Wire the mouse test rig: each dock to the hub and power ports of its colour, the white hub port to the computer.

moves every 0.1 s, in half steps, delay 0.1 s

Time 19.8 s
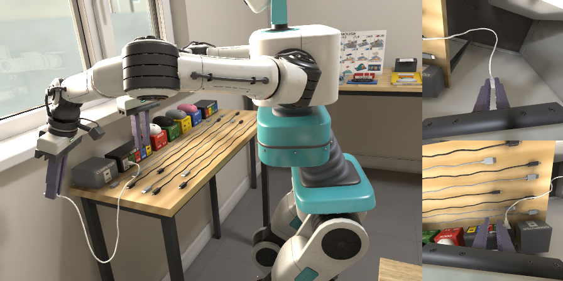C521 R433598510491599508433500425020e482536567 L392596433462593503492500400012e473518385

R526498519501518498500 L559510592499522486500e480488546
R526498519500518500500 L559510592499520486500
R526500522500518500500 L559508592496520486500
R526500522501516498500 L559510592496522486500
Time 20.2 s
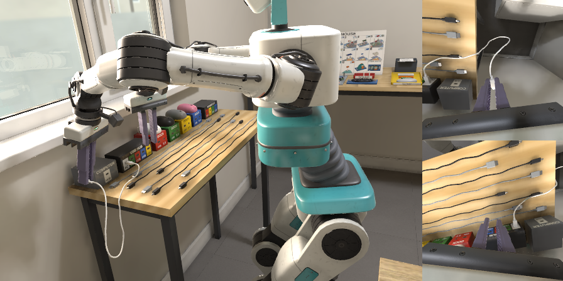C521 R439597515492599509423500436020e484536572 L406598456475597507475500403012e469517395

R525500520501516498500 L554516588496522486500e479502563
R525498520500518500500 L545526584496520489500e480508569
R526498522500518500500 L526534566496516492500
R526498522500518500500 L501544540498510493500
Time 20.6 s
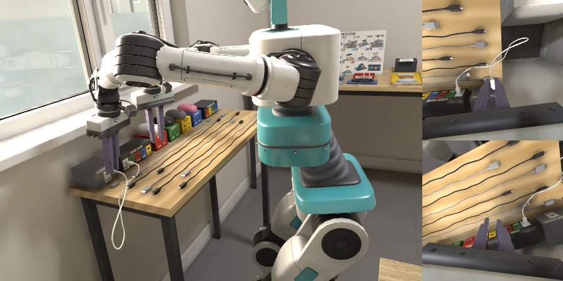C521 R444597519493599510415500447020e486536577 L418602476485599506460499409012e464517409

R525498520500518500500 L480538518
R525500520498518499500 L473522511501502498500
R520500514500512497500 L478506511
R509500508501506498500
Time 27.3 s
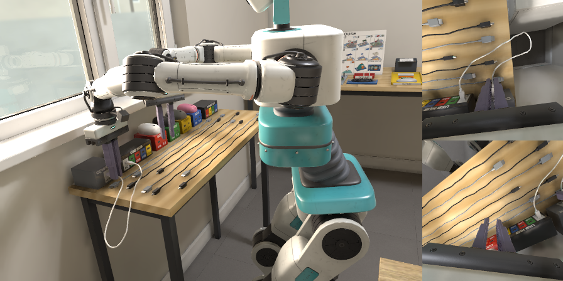C521 R452596524495599511408500461020e490537583 L416611482499600500455500411007e461528424

hold
L473500514506498508500
L486500507503498505500e502490491
R496504502 L498500499503500503500e501486486
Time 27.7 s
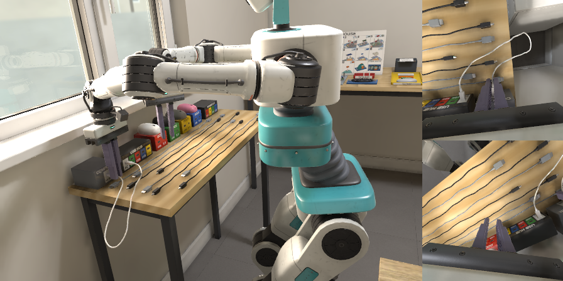C521 R452596525495599511408500461020e490537583 L416610482501600500455500411007e460528425

L507500495503500503500
L508500496
hold
hold
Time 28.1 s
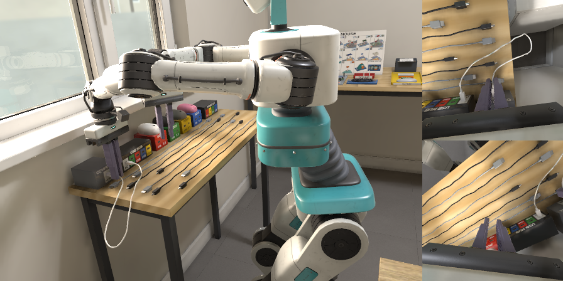C521 R451597525496599511408500461020e490537583 L417610481500600500455500410008e460526423

hold
hold
L500500500500500500512
hold
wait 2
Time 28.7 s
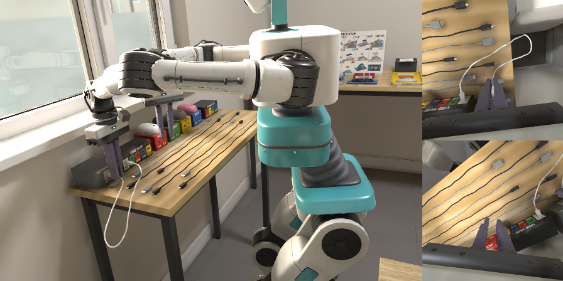C521 R451597525496599511408500461020e490537583 L417610481500600501456500410007e461525422

hold
hold
R500500503 L501496498
R509496520500506500500 L507472495500494500500
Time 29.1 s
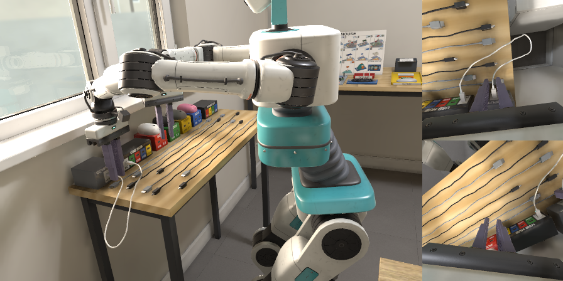C521 R451597525496599511408500461020e490537583 L417610481500600501456500410019e461526422

R518494541500512500504 L512446489500486500504
R526492557500516500500 L514444480500474503500
R528492564500518500500e539492553 L514456467500466503500
R528492564500520500500e547478554 L513468459500464503500
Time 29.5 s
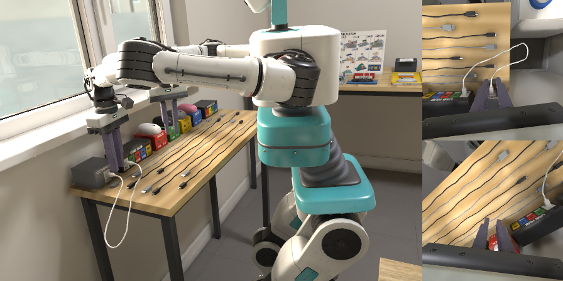C521 R455595535496599512405500470021e494537590 L420601478498600501469500405019e462520417

R529490565500520500500 L512476453500462503500
R529490568501520498500 L513482449500462503500e518476450
R528490567501520498500 L512482448500462503500e519474451
R529492565500520500500 L512486445500462503500e520478454
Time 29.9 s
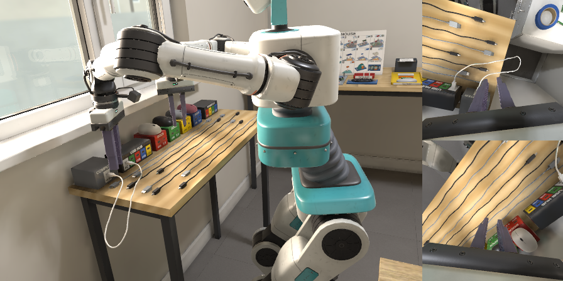C521 R461593547498599512401500483024e504534601 L422596469495600501493500400023e465514407

R529492565500520500500 L510488446500464503500
R528490567501520498500 L510488446500464503500
R528490567501520498500 L510488446499462502500
R528490567500520500500 L512488445497462503500
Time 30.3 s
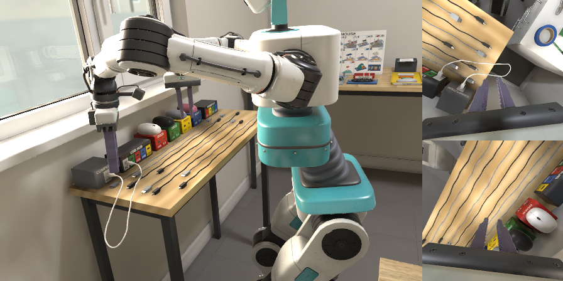C521 R467591564500599512400500500024e516533610 L425593456493600499525501403023e470510396

R528492567500520500500 L513488446497464503500
R529492565501520498500 L512488445497464503500
R529492565501518498500 L512488445496462502500
R528490564500518500500 L510488446499462502500e524488471
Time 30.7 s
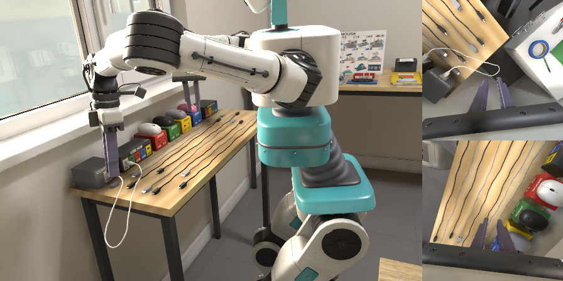C521 R473590576502599512401500513024e529534616 L427590445491599496548501412023e475509387

R526492560500518500500 L511488449499466502500
R516494537501512498500 L508494468497480500500
L503498490497492500500
hold
